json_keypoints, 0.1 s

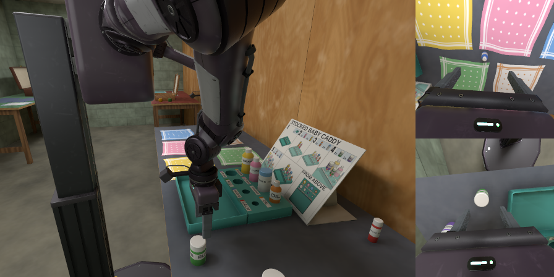R 189 -296 116, 0 0 -100, 18 98 0, 69. L 531 399 203, 0 0 -100, 19 98 0, 110. Base. Camera 2 -699 493, 42 85 -32, 90 -44 1
{"right": {"points": [188.9, -295.5, 235.9, 181.0, -339.5, 116.0, 196.9, -252.3, 115.7]}, "left": {"points": [530.9, 399.5, 322.9, 542.9, 463.0, 202.7, 518.8, 335.3, 203.1]}, "base": [0.0, 0.0, 0.000]}

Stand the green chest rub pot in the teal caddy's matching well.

{"right": {"points": [173.7, -303.4, 213.2, 165.8, -347.4, 93.4, 181.7, -260.2, 93.1]}, "left": {"points": [531.3, 399.5, 322.6, 543.3, 463.1, 202.4, 519.1, 335.3, 202.7]}}
